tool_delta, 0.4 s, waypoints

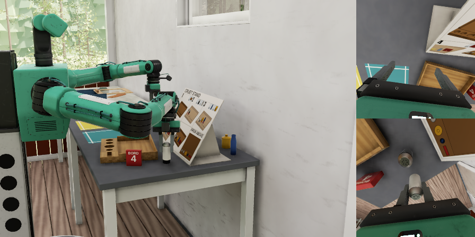R -52 462 1486, -2 98 -21, 100 0 -10, 33. L -132 363 1965, 0 100 0, 28 0 -96, 110. Base. Camera 546, 0 22 98, 100 1 0

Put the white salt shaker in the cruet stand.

R531451433499500494467 L500500500500500500500 B500500500
